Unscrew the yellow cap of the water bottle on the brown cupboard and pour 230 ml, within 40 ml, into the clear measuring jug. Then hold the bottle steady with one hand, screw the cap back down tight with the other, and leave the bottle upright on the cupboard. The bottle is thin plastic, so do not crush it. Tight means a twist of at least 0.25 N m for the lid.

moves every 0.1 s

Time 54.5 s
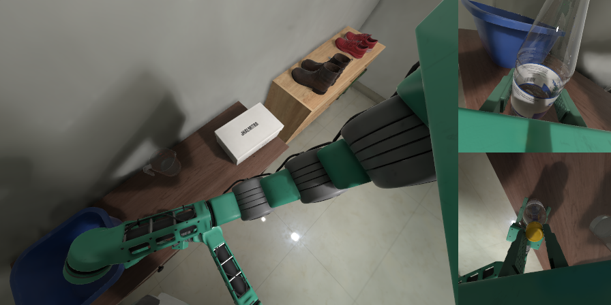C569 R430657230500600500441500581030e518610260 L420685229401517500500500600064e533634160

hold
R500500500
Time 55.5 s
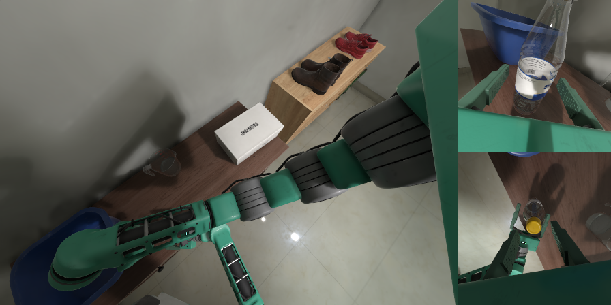C569 R430650230500600500441500581059e517608259 L428684229402517498498500600095e535633155

R500467500 L540493501
R500470500 L535494501
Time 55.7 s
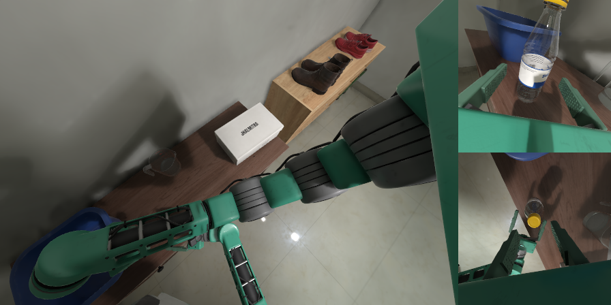C569 R430642230500600500441500581059e516605259 L439682229402517498498500600104e535633151

R500477500 L527495501
R500484500 L518496500
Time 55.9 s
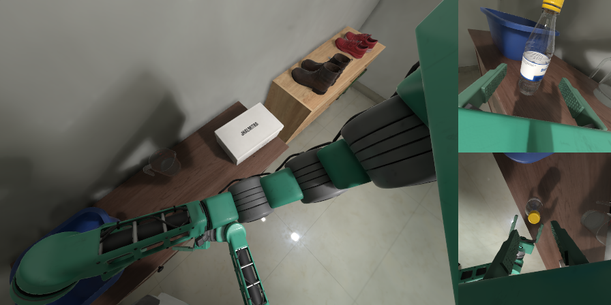C569 R430637230500600500441500581059e515603258 L444681230402517498498500600104e535632149

R500492500 L510498500
R500496500 L504499500
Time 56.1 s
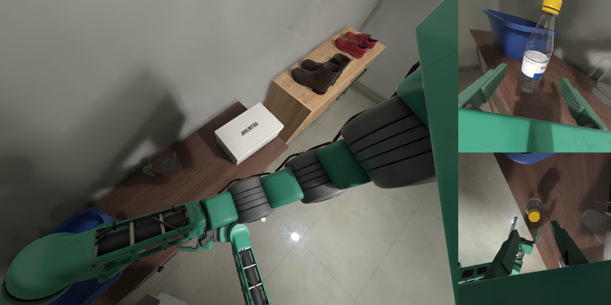C569 R430635230500600500441500581059e514602258 L447680230402517498498500600104e534632148

hold
L500500500
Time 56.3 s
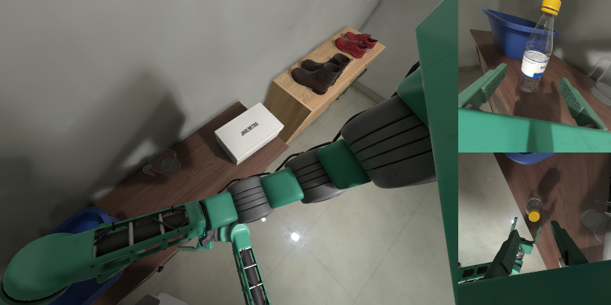C569 R430634230500600500441500581059e514602258 L447680230402517498498500600104e534632148

hold
hold
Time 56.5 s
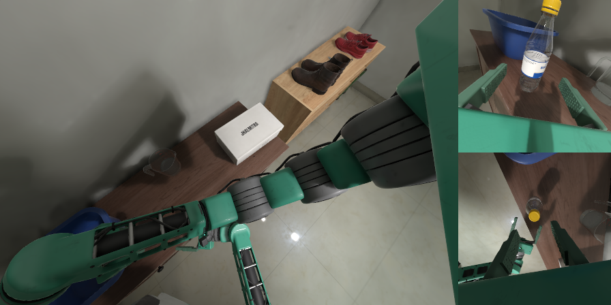C569 R430635230500600500441500581059e514602258 L447680230402517498498500600104e534632148

hold
hold
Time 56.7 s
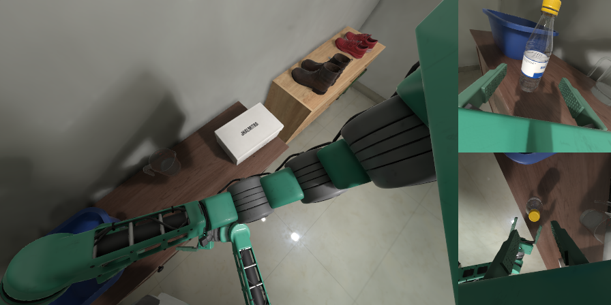C569 R430635230500600500441500581059e514602258 L447680230402517498498500600104e534632148

hold
hold
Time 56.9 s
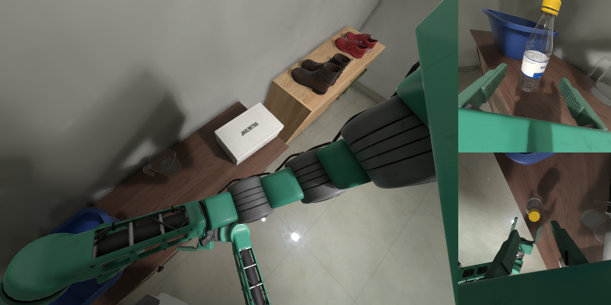C569 R430635230500600500441500581059e514602258 L447680230402517498498500600104e534632148

hold
hold
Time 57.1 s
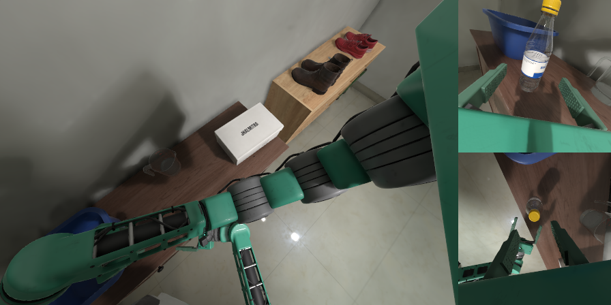C569 R430635230500600500441500581059e514602258 L447680230402517498498500600104e534632148

hold
hold
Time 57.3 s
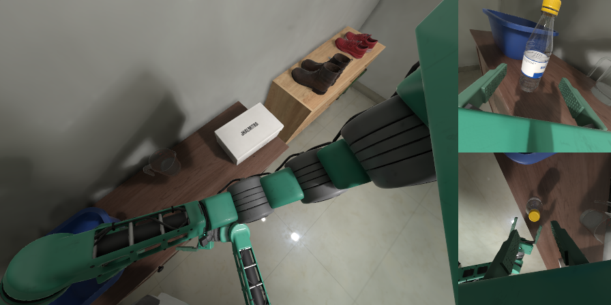C569 R430635230500600500441500581059e514602258 L447680230402517498498500600104e534632148

hold
hold
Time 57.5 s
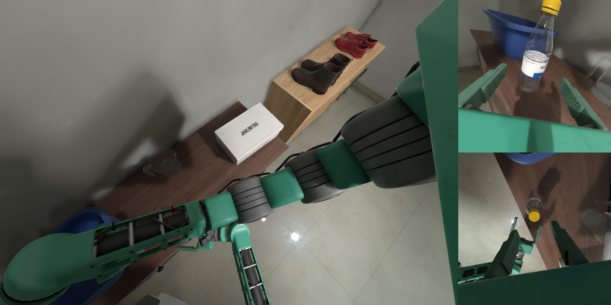C569 R430635230500600500441500581059e514602258 L447680230402517498498500600104e534632148

hold
hold
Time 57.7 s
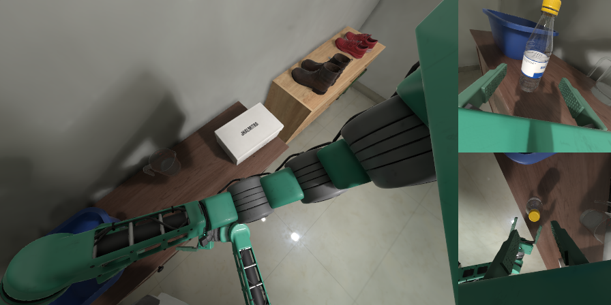C569 R430635230500600500441500581059e514602258 L447680230402517498498500600104e534632148

done
